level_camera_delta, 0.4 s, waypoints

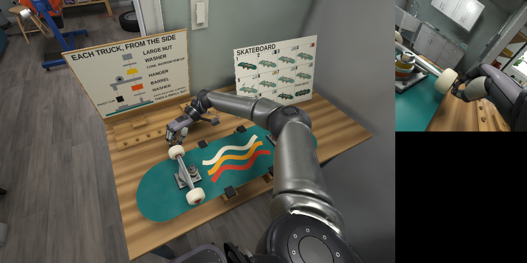R -84 529 350, -23 85 -48, -83 -43 -36, 2, tips 13 28 104, 13 49 105, 5 36 59, -8 34 52. Base. Head -25 52. Camera 636, 0 79 62, 100 0 0

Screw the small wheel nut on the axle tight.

R498500500531500429498t501511496i502487495m500500495r500500497 B500500500
